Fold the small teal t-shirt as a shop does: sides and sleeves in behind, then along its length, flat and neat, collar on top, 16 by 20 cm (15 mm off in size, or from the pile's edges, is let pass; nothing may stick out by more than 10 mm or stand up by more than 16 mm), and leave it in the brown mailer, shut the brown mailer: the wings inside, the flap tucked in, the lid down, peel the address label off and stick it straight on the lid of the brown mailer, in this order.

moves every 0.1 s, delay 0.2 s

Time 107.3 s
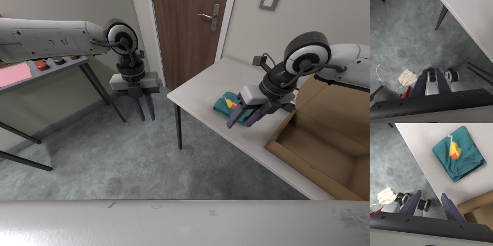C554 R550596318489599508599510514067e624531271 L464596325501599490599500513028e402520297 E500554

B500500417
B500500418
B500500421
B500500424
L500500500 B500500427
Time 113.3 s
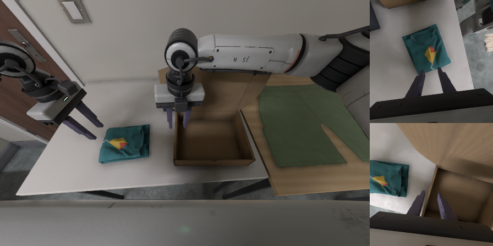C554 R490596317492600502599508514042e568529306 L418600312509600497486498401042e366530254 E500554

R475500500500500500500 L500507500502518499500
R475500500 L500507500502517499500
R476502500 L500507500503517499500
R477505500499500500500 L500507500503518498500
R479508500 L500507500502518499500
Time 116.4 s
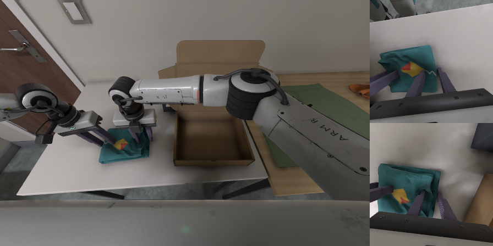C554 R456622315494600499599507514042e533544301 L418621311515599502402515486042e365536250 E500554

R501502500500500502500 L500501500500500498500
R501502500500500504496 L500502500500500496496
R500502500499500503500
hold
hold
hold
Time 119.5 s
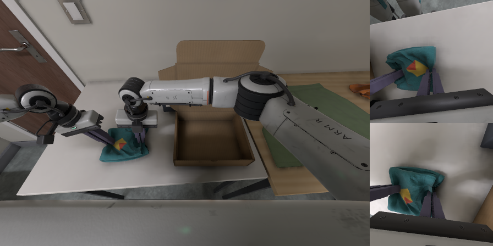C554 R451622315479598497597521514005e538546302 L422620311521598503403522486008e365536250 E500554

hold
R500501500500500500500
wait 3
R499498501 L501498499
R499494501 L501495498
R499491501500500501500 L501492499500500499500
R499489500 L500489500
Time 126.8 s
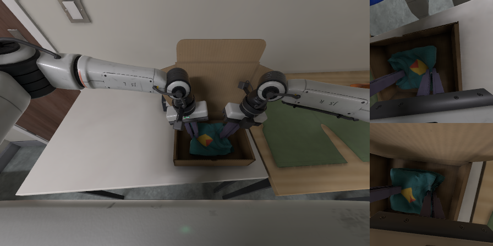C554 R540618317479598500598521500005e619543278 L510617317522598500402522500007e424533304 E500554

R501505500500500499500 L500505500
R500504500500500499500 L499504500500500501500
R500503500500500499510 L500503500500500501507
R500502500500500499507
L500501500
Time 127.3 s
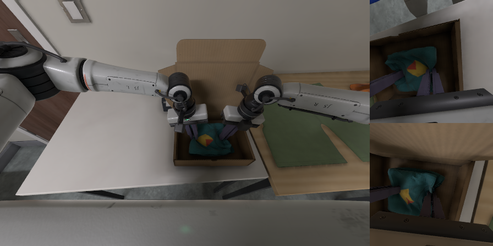C554 R541620317480598500598520500005e618544279 L510619317521598500402521500007e425534305 E500554

hold
L500500500500500500497
hold
hold
hold
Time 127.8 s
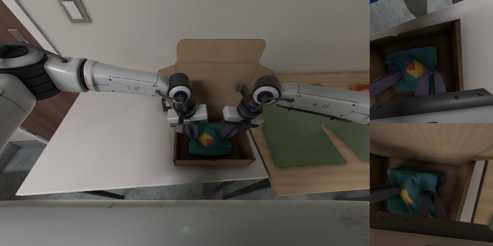C554 R540620317481598500598519500012e618544279 L510619317521598500402521500012e425534305 E500554

R501500500500500500507 L500500500500500500508
R502500500 L499501500
R503500500500500499514 L498501500500500500515
R503501500500500496500 L497501500
R504501500500500495507 L496501500500500500522
R504501500500500495500 L496501500500500501500
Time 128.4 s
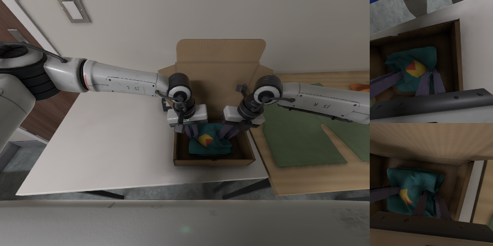C554 R541620317482598500598518500026e618544280 L510619317521598500402521500020e424534305 E500554

R504501500500500496507 L496501500500500502506
R504501500500500497500 L496500500500500503500
R505501500500500497500 L496500500500500504500
R505501500 L496500500500500504500
R504501501500500498500 L497500500500500503500
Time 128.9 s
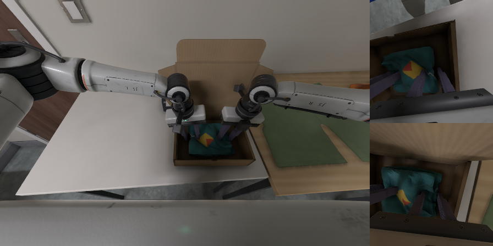C554 R543620317490599500599510500039e616543282 L508619317518598500402518500040e425533305 E500554

hold
hold
hold
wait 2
L498499500500500502496
L497498500500500504491
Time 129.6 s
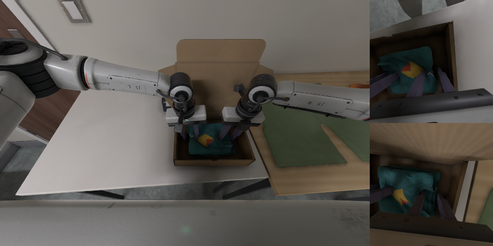C554 R545621317492600500600508500039e616543282 L507619317514599500401514500040e426533305 E500554

L496498501500500505500
L496499500500500505486
L496500500500500504500
L495500500500500504481
L494500500500500504500
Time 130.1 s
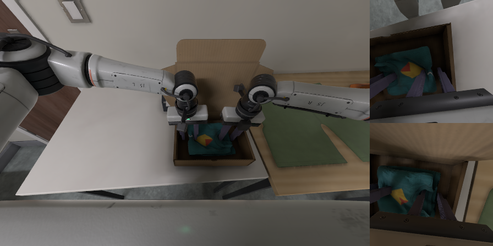C554 R545621317492600500600508500039e616543282 L504619317506600500400506500021e429531305 E500554

L494500500500500503500
L495501500500500503500
L496501500500500503500
L498502500
R501500500500500500497 L498502500
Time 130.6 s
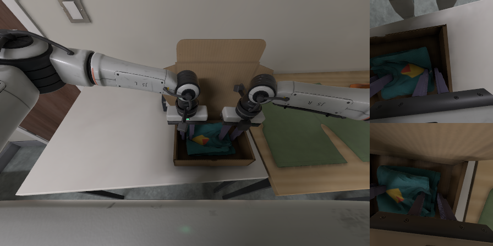C554 R545621317492600500600508500040e616543282 L502619317500600500400500500021e431530306 E500554

R501499500500500499500
R502497500500500498490
R504497500500500497500
R505498500500500498494
R506499500500500498500
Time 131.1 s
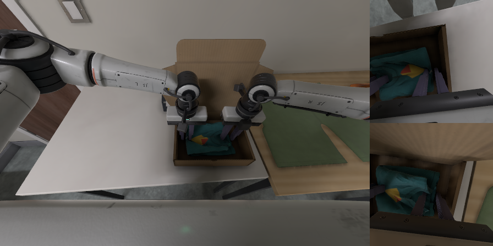C554 R546620317495600500600505500026e616543282 L501619317500600500400500500021e430530306 E500554

R507499500500500498494
R506500500500500497500
R505500500
R505500500500500498500
R505501500
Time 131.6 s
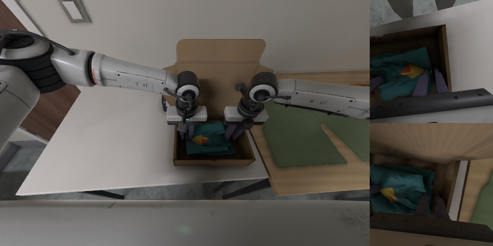C554 R549619317499600500600501500020e616542282 L501619317500600500400500500021e430530306 E500554

R503502500
R502502500499500500497
R501502500
hold
R500501500
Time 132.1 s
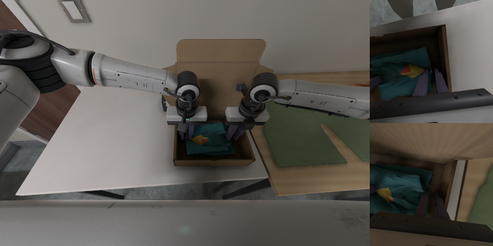C554 R551620317500600500600500500020e616542282 L501619317500600500400500500021e430530306 E500554

hold
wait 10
R500493500 L500494500e501494500
R500485500 L500487500e499489499
R500479500 L500482500
R500477500e500488501 L500479500
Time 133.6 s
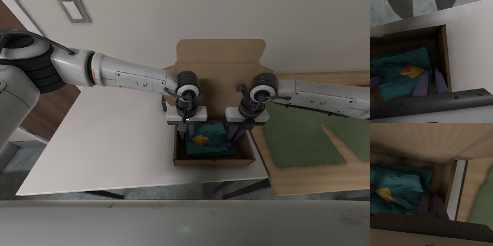C554 R551619317500600500600500500017e617541281 L501618317500600500400500500021e430528305 E500554

R500477500 L500479501
R499482499 L500483500
R500490500 L500490500
hold
hold
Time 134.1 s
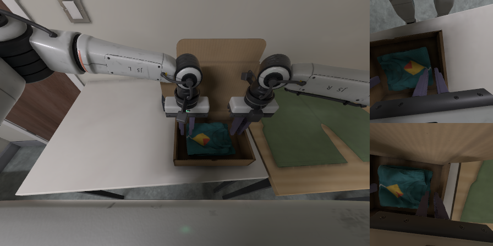C554 R551607317500600500600500500017e617536281 L501607317500600500400500500021e429523305 E500554

hold
L494485500
L487471500500499500504
L476472501500492500500
R497500500500500500512 L466482502499486500508
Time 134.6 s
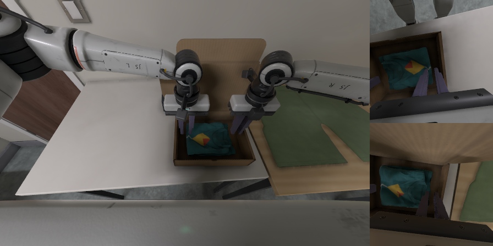C554 R551607317500600500600500500017e617536281 L500603317500600500400500500021e426520303 E500554

R484502498 L462486503499483500500
R471505497 L462487503500482500504
R465506496 L461487503500482501500e467489484
R464505496 L461488503500482501503
R463505496501500500500 L462487503500482500500
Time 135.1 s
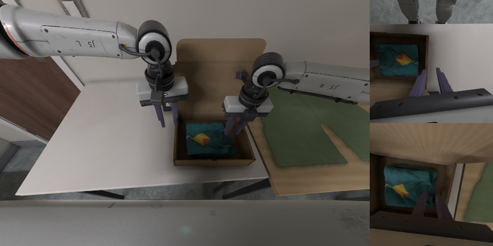C554 R542608316500600499600500500029e610537288 L481593318501600500404501472033e408515297 E500554

R466507497 L462487503499482500504
R479514498 L462487503499483500500
R493521499 L465488503500484501500
R500519500 L479492501500490501500
R501513500 L493497500
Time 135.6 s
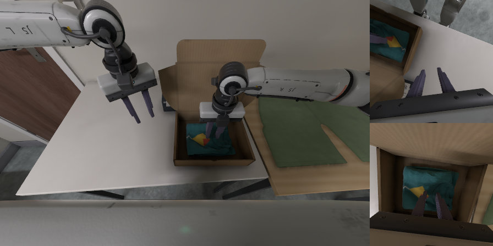C554 R527614314500600500600500500029e599541295 L461586320501600500418501442040e392514286 E500554

R501507500
R500501500
R500487500
R498476498500500500511
R485481488
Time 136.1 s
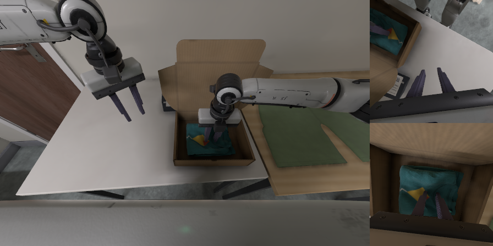C554 R527618314500600500600500500028e600542295 L457585320500600500422500438040e390514285 E500554

R471491477
R465497471
R468500473
R480510483
R493520494
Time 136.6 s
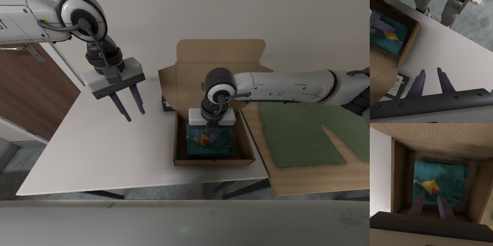C554 R515611304500600501600500500039e589541300 L457585320500600500422500438040e391513285 E500554

R500520499
R501514500
R500507500
R500500500
R500487500
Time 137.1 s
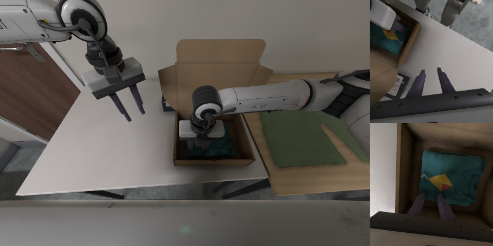C554 R512619302500600500600500500039e587545301 L457585320500600500422500438040e390513285 E500554

R501476503
R500481519502500500500
R500492535503500500500
R500498543504500500500
R500498544505500500500
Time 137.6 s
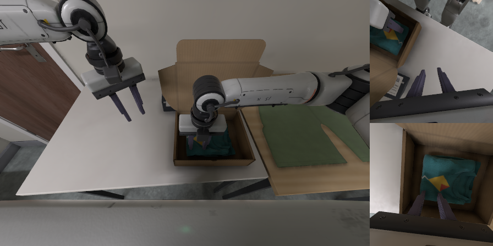C554 R512612307500600502600500500039e587541301 L457585320500600500422500438040e390514285 E500554

R500498544505500500500
R500500541505500500500
R500510525
R500519508e496505501
R500519501
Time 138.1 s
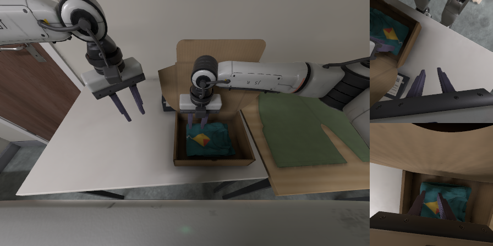C554 R512612329500600510600500500039e584540302 L457585320500600500422500438040e390513285 E500554

R500513500501500500500
R500507499
R500501499
R500488500
R503477500500500500503
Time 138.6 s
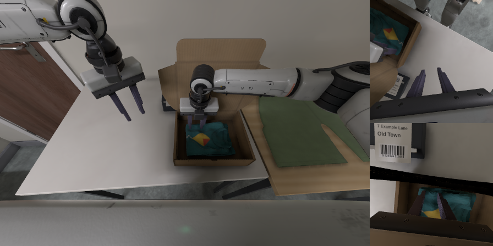C554 R512618330500599511600500500039e583542302 L457584320500600500422500438040e390513285 E500554

R517481498
R531492497499500500500
R539499496
R537499496
R523499498499500500500
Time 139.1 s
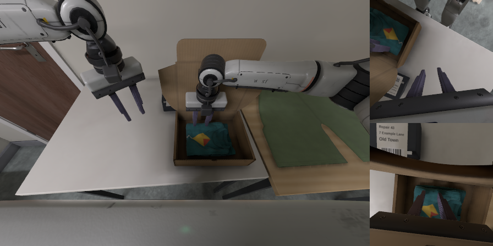C554 R521611329500599510600500500042e594538298 L457584320500600500422500438040e390513285 E500554

hold
R500500500
hold
R503500499 L500500500
R517500498
